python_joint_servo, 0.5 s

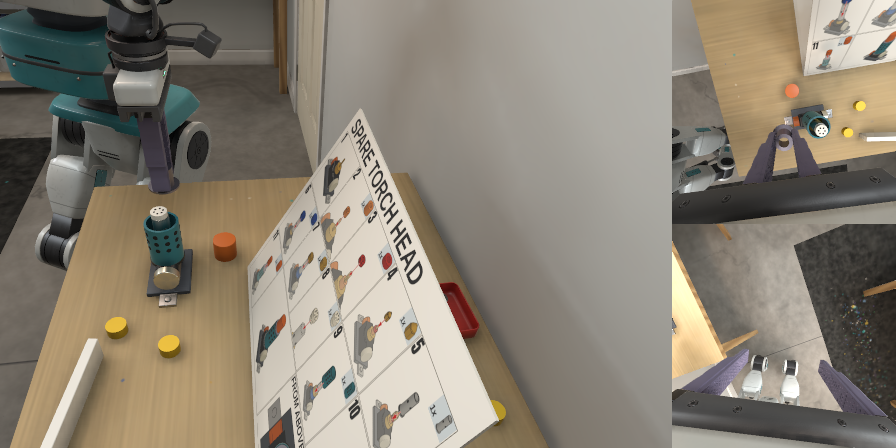R joints 123 13 -95 79 -58 98 -113, 439 -30 279, 0 0 -100, 0 -100 0, 128. L joints -15 111 15 110 109 -83 141, 377 425 130, 0 0 -100, 89 45 0, 28. Torso joints 312. Base. Camera 880 829 547, -75 -21 -63, -32 95 6
right.servo_j([2.154, 0.235, -1.666, 1.385, -1.020, 1.718, -1.978])
right.gripper.move(0.128)
left.servo_j([-0.254, 1.932, 0.255, 1.920, 1.897, -1.442, 2.461])
left.gripper.move(0.028)
torso.move(0.312)
base.move(0.000, 0.000, 0.000)

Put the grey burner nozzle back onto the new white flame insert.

right.servo_j([2.154, 0.235, -1.666, 1.384, -1.019, 1.718, -1.978])
left.servo_j([-0.444, 2.120, 0.397, 1.575, 2.066, -1.471, 2.278])
left.gripper.move(0.000)
